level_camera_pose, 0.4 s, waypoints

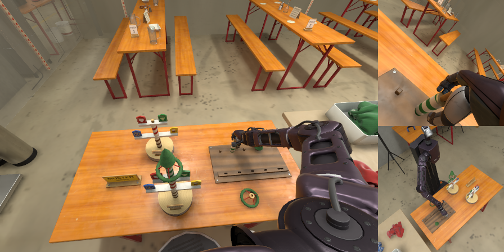R 248 700 469, 0 100 0, -8 0 100, 41, tips 12 12 104, 20 66 105, 5 66 105, -8 34 56, -18 33 50. Base. Head -20 50. Camera 797, 0 77 64, 100 0 0
R562675367500600500492500600041t500500500i500500500m500500500r500500500l500500500 B500500500 E500500

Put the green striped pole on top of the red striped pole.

R562675367500600500492500600021t500508499i500493499m500493499
